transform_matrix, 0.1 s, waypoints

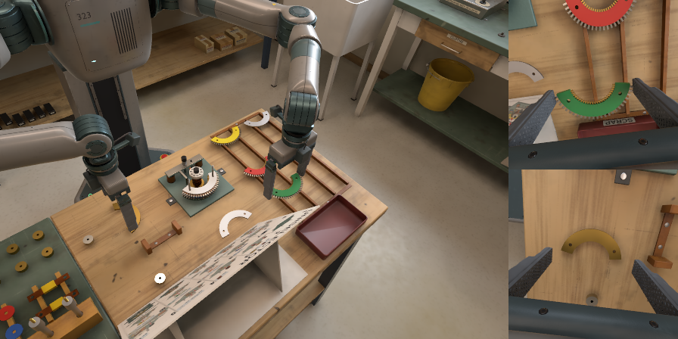R 500 -220 54, 0 0 -100, 100 -2 0, 128. L 722 168 84, 2 0 -100, 0 100 0, 123. Base. Camera 1067 -339 821, -44 48 -76, 66 75 9
right matrix: 0.020 1.000 0.002 0.500 1.000 -0.020 0.000 -0.220 0.000 0.002 -1.000 0.054; gripper: 0.128
left matrix: -1.000 -0.004 0.021 0.722 -0.004 1.000 -0.001 0.168 -0.021 -0.001 -1.000 0.084; gripper: 0.123
base: 0.000 0.000 0.000

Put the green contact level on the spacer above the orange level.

right matrix: 0.017 1.000 0.005 0.500 1.000 -0.017 -0.002 -0.221 -0.002 0.005 -1.000 0.054
left matrix: -1.000 0.001 0.003 0.644 0.001 1.000 -0.002 0.093 -0.003 -0.002 -1.000 0.102; gripper: 0.117
